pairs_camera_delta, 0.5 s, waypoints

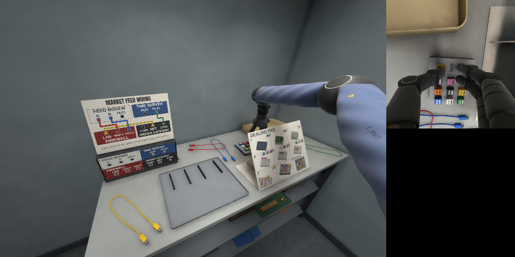R 471 85 964, 1 90 43, 30 41 -86, 23, tips 0 -23 176, 15 23 178, -15 23 178. Base. Camera 594, 0 -89 -46

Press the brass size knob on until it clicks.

position x=+0 y=-7 z=-6 rotation rx=-0.5 ry=+0.1 rz=-0.1 grip=+2 thumb thumb_x=+0 thumb_y=-2 thumb_z=+0 index index_x=+0 index_y=+0 index_z=+0 middle middle_x=+0 middle_y=+0 middle_z=+0 | base forward=+0 left=+0 turn_left=+0.0
